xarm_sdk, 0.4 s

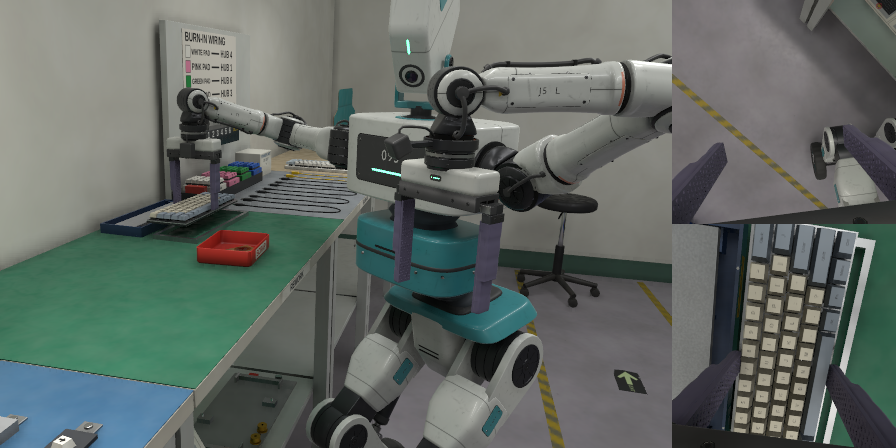R 285 -559 58, 0 1 -100, -59 81 1, 94. L 367 328 123, 0 0 -100, 0 -100 0, 128. Base. Camera 966 826 403, -62 -74 -25, -77 63 3
right.set_servo_cartesian([285.3, -559.3, 58.3, 179.6, 0.0, -144.1])
right.set_gripper_position(622)
left.set_servo_cartesian([366.9, 328.2, 122.9, -180.0, 0.0, 0.1])
left.set_gripper_position(850)
base.move(0.0, 0.0, 0.0)

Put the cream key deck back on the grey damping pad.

right.set_servo_cartesian([332.7, -623.6, 64.5, 179.9, -0.1, -144.2])
right.set_gripper_position(550)
left.set_servo_cartesian([366.8, 328.3, 122.8, -180.0, 0.0, 0.1])
base.move(-0.3, 0.0, 0.0)
